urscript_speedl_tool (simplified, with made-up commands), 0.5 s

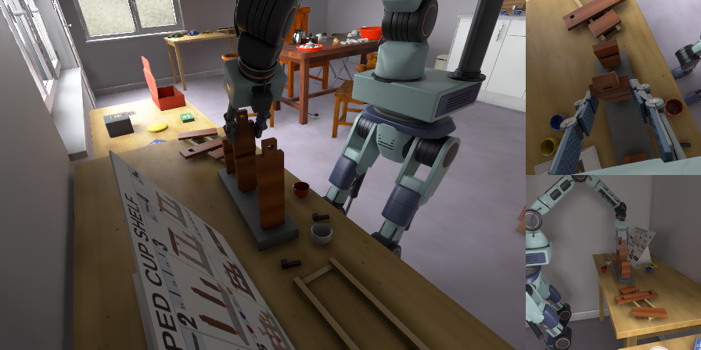R -54 260 590, -21 84 50, 92 0 39, 52. Base. Camera 459, -3 54 84, 100 5 0

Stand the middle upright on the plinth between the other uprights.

speedl(in_tool([-0.006, 0.000, 0.008, 0.01, 0.00, 0.00]), a=5)
rq_move(177)
set_base([0.000, 0.000, 0.000])
